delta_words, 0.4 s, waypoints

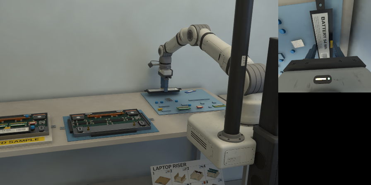R 155 565 1907, 0 100 0, -24 0 97, 55. Base. Camera 1430, 0 30 95, 100 -1 0

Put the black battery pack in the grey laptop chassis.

R left 36 up 33 near 68 close 9 B500500500
